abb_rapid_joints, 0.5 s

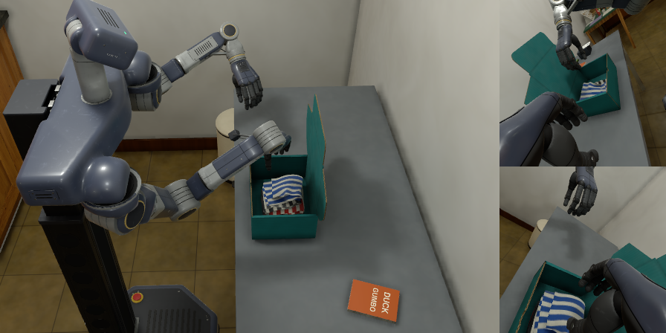R joints -59 51 37 80 3 -95 -49, 446 181 999, 2 9 -100, 24 97 9, 50, tips 15 14 125, 21 79 125, 4 79 126, -13 80 122, -28 82 109. L joints 88 63 -57 69 103 -107 -82, 373 467 1001, 8 -19 -98, -40 89 -21, 47, tips 15 -16 125, 21 -77 126, 4 -78 125, -13 -78 122, -28 -80 109. Torso joints 611. Base. Camera 351 -947 2044, 2 72 -69, 100 -3 0
T_ROB_R: MoveAbsJ [-59.4,51.0,37.0,80.4,3.1,-94.8,-48.9], vmax, fine, tool0;
T_ROB_R: g_MoveTo 49.8;
T_ROB_R: Set_thumb [14.8,14.5,124.5];
T_ROB_R: Set_index [21.2,79.2,125.3];
T_ROB_R: Set_middle [4.3,79.4,125.8];
T_ROB_R: Set_ring [-13.0,79.7,121.8];
T_ROB_R: Set_little [-27.6,82.0,109.5];
T_ROB_L: MoveAbsJ [87.7,62.8,-57.5,69.2,102.7,-106.8,-82.5], vmax, fine, tool0;
T_ROB_L: g_MoveTo 46.5;
T_ROB_L: Set_thumb [15.2,-16.0,124.5];
T_ROB_L: Set_index [21.2,-77.3,125.8];
T_ROB_L: Set_middle [3.7,-77.8,124.9];
T_ROB_L: Set_ring [-12.6,-77.9,121.7];
T_ROB_L: Set_little [-27.9,-80.1,109.2];
Set_torso [610.8];
Set_base [0.0,0.0,0.0];

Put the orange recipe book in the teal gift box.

T_ROB_R: MoveAbsJ [-60.7,49.6,39.3,85.0,3.4,-97.1,-49.6], vmax, fine, tool0;
T_ROB_R: g_MoveTo 51.6;
T_ROB_R: Set_thumb [14.9,14.3,124.5];
T_ROB_R: Set_little [-27.6,82.9,109.4];
T_ROB_L: g_MoveTo 46.2;
T_ROB_L: Set_thumb [14.6,-16.0,124.1];
T_ROB_L: Set_index [21.2,-77.2,125.9];
T_ROB_L: Set_middle [3.7,-77.7,124.9];
T_ROB_L: Set_ring [-12.5,-77.4,121.8];
T_ROB_L: Set_little [-27.9,-80.3,109.2];
